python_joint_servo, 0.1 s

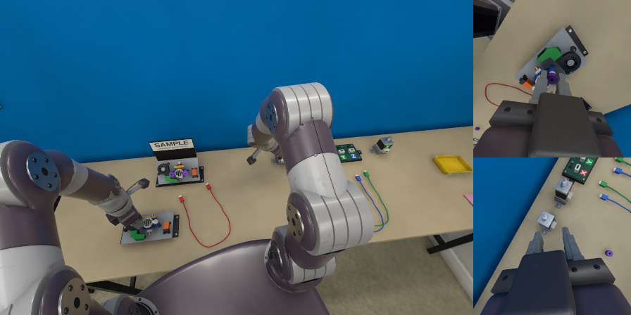R joints 9 4 50 96 -79 34 127, 429 -374 158, 22 -59 -78, -92 -39 4, 41. L joints 1 10 41 107 1 21 112, 367 191 93, 0 0 -100, 92 39 0, 21. Torso joints 784. Base. Camera 12 -28 773, 57 -22 -79, -37 -93 0
right.servo_j([0.165, 0.064, 0.881, 1.678, -1.371, 0.592, 2.210])
right.gripper.move(0.041)
left.servo_j([0.011, 0.172, 0.721, 1.871, 0.013, 0.373, 1.947])
left.gripper.move(0.021)
torso.move(0.784)
base.move(0.000, 0.000, 0.000)

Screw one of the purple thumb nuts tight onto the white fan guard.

left.servo_j([0.012, 0.174, 0.720, 1.868, 0.014, 0.379, 1.465])
left.gripper.move(0.019)
